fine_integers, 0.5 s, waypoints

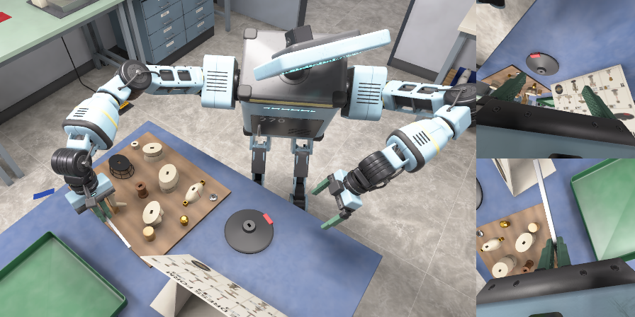R 595 -511 214, 13 16 -98, 76 -65 0, 8. L 491 107 201, 12 -55 -83, 98 21 1, 110. Base. Camera 1076 -68 1092, -64 -8 -76, -11 99 0
59489,-51077,21388,-27549,-12780,-2885,771,49059,10749,20067,16531,20413,-5027,11000,0,0,0

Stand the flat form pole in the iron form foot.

59308,-50805,21686,-27604,-12813,-2872,8,48918,11008,20110,16505,20389,-5039,11000,-3981,6452,-22
